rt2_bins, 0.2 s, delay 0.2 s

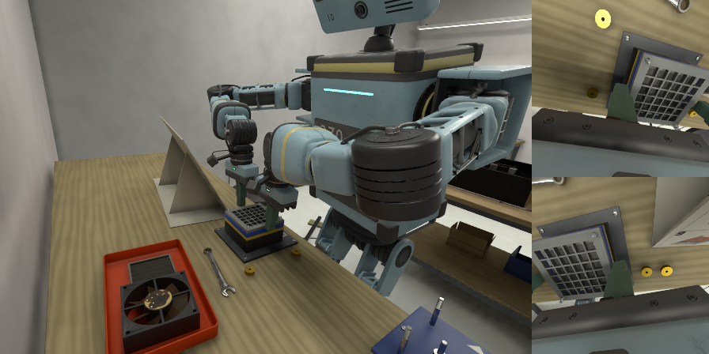R 325 -137 84, -2 7 -100, 14 -99 -7, 0. L 308 13 84, 0 -7 -100, 15 -99 7, 0. Base. Camera 628 527 432, -47 -82 -34, -88 47 8

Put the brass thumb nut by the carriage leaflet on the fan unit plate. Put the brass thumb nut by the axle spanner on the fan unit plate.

0 119 110 128 125 128 193 169 146 140 133 131 128 192 169 128 128 128
